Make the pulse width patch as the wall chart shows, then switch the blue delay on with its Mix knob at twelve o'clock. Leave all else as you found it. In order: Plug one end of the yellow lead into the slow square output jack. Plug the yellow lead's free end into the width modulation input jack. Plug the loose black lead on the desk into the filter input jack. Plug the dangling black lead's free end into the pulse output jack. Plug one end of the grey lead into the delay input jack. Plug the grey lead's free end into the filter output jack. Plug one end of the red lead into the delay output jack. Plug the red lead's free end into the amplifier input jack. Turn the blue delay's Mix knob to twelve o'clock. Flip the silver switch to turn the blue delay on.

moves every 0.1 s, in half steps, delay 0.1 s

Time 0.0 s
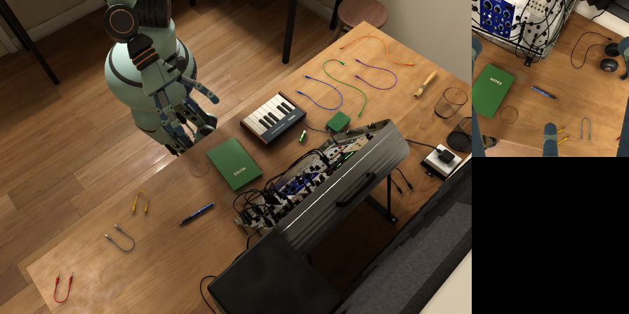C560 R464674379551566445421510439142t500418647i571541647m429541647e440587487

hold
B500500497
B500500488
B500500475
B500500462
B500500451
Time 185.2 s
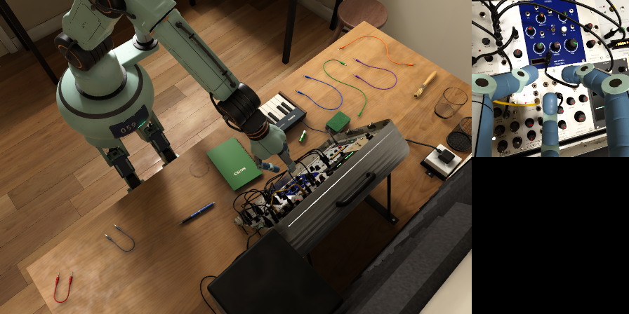C560 R526713366547587486587458526031t500476646i520512646m479512646e436610415

R514528494
R516528496500498500500
R516530496
R516528496
R516526496
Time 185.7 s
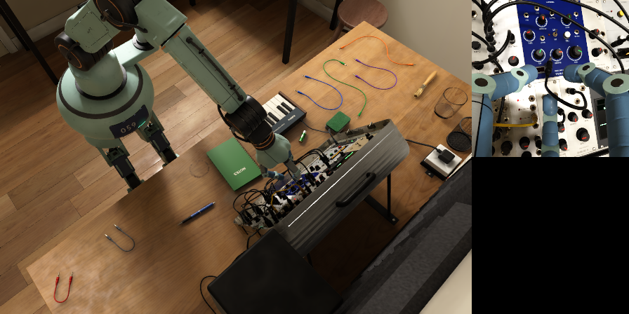C560 R530721364546588487586458528032t500476647i521512646m479512646e441616412

R511522497
R507514498
hold
hold
hold
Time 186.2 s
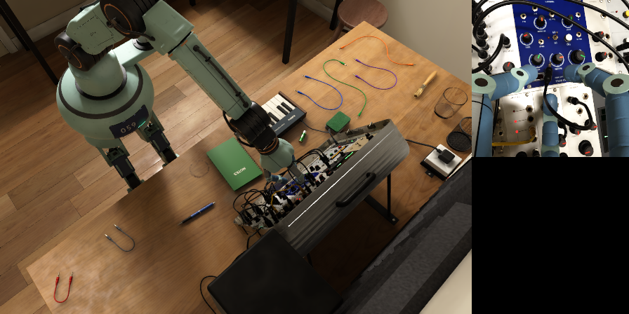C560 R531724364547587487586458528032t500476647i521512646m479512646e443619411

R502506499t500504500i497498500m504498500
R507512498502500501500
R509516496i497498500
R509516496t500506497i493496497m507496497
R507514496502500501500t500501500i500501500m501500500
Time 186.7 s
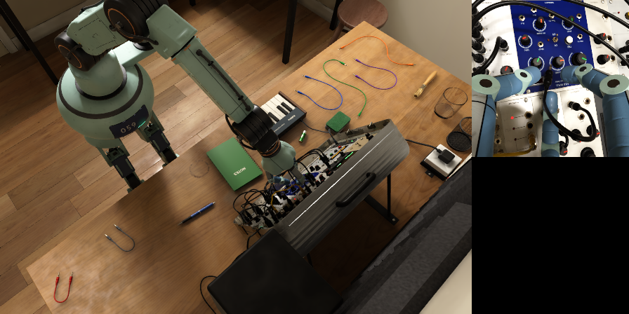C560 R533727363546588487587458528023t500481646i517510646m483510646e445621410

R507512496t500507498i492496497m508496497
R505508497t500511495i487493493m513492493
Rt500498501i502501502m498501502
hold
Rt500491503m490505504
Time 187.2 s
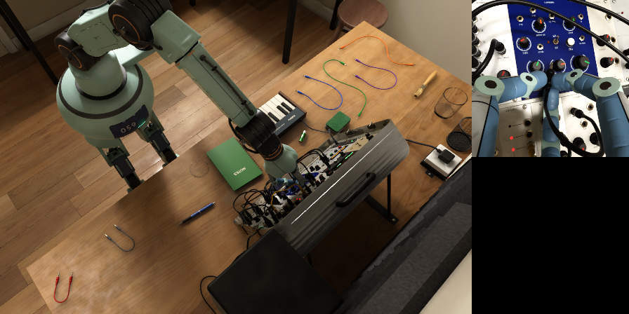C560 R534729363546588488587458527015t500483645i513508645m487508645e446623409

Rt500496502m495502502
Rt500499500m498501500
hold
Rt500505500i497498500m504498500
Rt500505500i495497500m505497500
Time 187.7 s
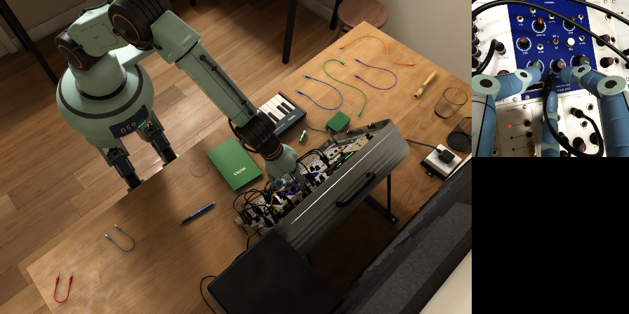C560 R534729363546588488587458527023t500481646i517510647m483510647e446623409

Rt500505500
Rt500505500i495497500m505497500
Rt500505500i495497500m505497500
Rt500505500i495497500m505497500
Rt500500499i495497499m501499499
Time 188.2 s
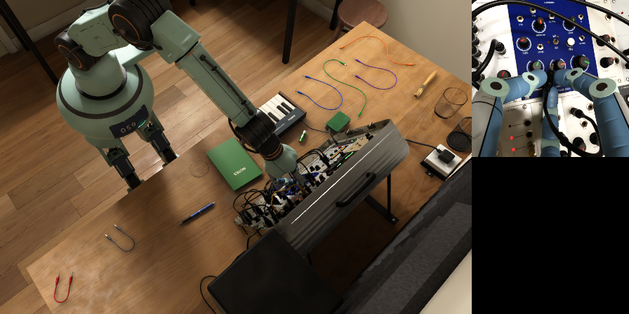C560 R534729363546588488587458527009t500488647i510506647m489507648e446623409

Ri495497500
Rt500506497i493496496m508495495
Rt500513495i488493492m516491492
Rt500515494i486492490m518490490
hold
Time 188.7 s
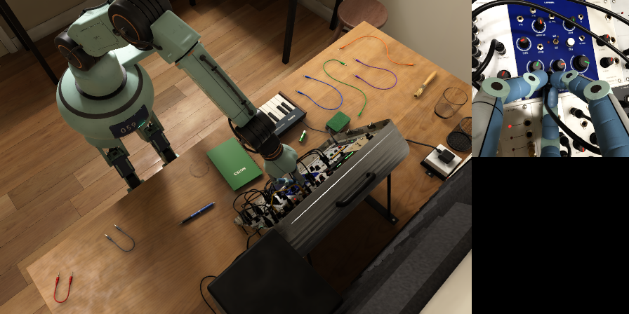C560 R534729363546588488587458527004t500489647i506504646m491506647e446623409

Rt500513493m516489490
Ri487491491
hold
hold
R495494503499504498500
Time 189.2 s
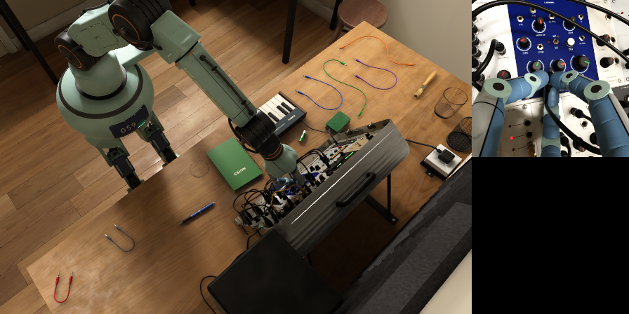C560 R534729363546588488587458527004t500489647i506504646m491507647e446623409

R490490506498508493500
R487486509496512491500m515488490
R485484508494514490500
R481482507493518488500
R479482507492520485500
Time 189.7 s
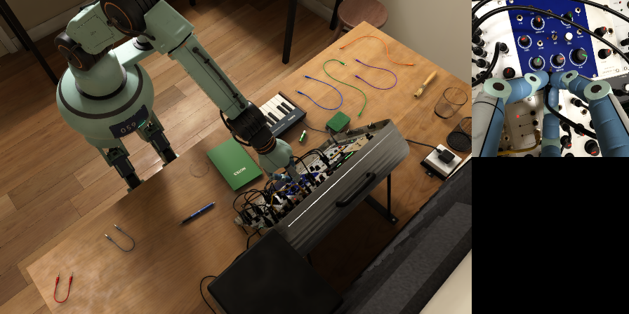C560 R531725364552583478585451519004t500489647i506504646m491507647e442616413

R478480506488524484500
R476482504486526484500
R475484501486528482500m515487490
R473484499485528481500
R472486494483528481500
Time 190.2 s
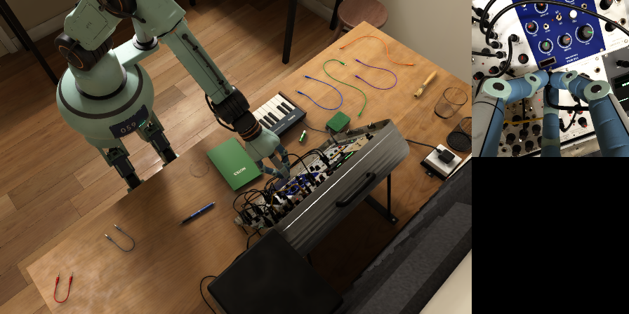C560 R524720364556569455579439505004t500489647i506504646m490506647e439610419

R475488491482528483500t500514493i486491490m516486489
R477490485482526484500i485491489m518489489
R476492483481522486500t500513493i486492490m517490489
R476494481483522487500
R479496478486520490500
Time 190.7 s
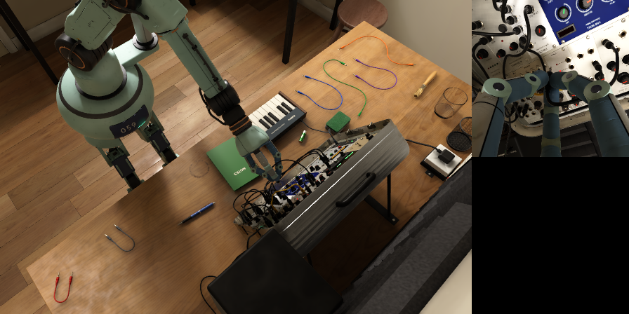C560 R517717360552552432570428499004t500489647i506504646m491507647e441611421

R484498475490516493500
R488502476491512493500i486491490
R492504477493510494500
R496506476495506496500
R500508477496504499500
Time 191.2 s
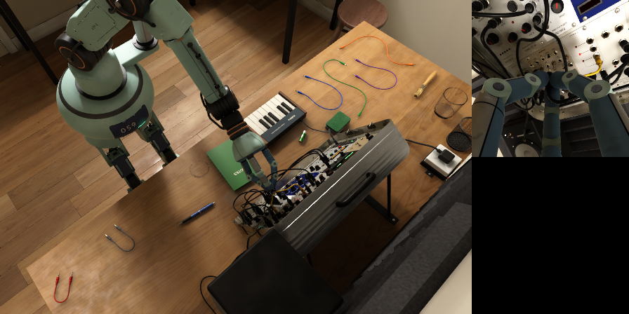C560 R514717353547544423565424497004t500489646i507504646m492507647e444615419

R505508481498504499500
R508506486499502498500
R510508488
hold
R501502496
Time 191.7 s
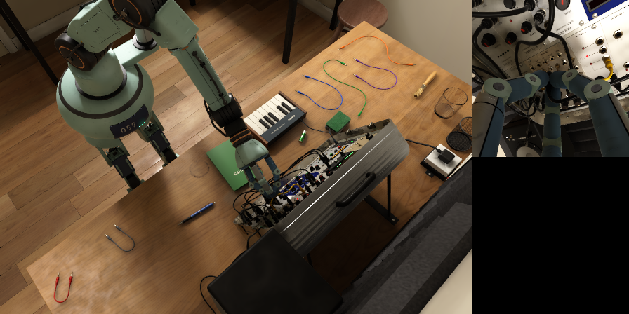C560 R516719349546542422565424497004t500489646i507504646m492508646e446618417

hold
hold
hold
R504502499
R507506498
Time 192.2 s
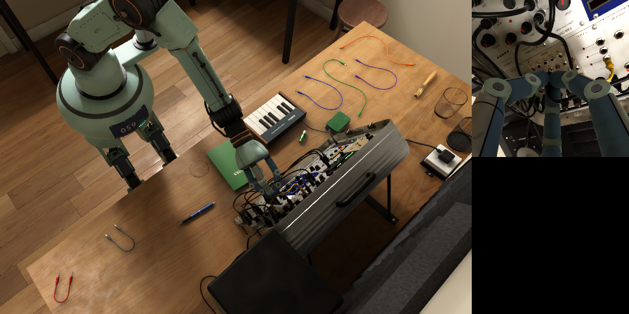C560 R516719349546542422565424497004t500489646i507504646m492508646e447618417

R507508498
R507506498
R507506498
R507504496
R505502495
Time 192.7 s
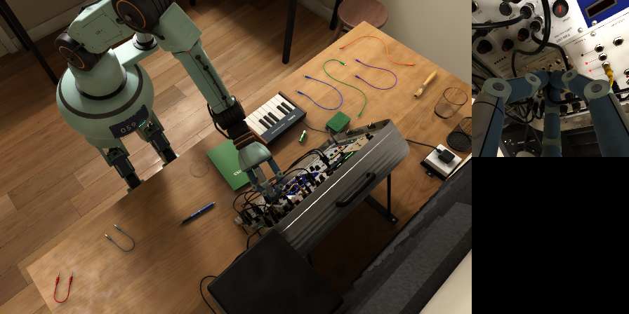C560 R518721348546542422565424497004t500489646i507503646m492507646e448620416

R502500494
R502500494
R502500494
R502502494
R504504493
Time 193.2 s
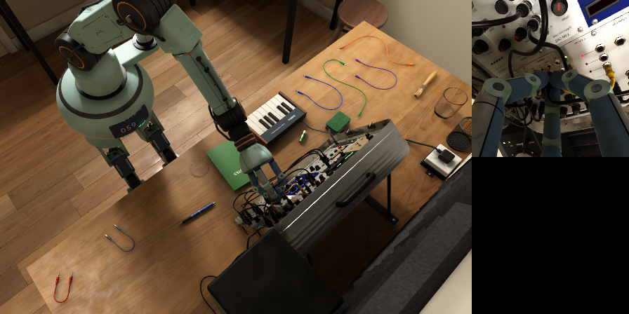C560 R519721347546542422565424497004t500489646i507503646m492507646e448620416

R504504493
R504504493
R506504493
R506506493t500514492i483491488m517487488
Rt500516492i481490487m519486487
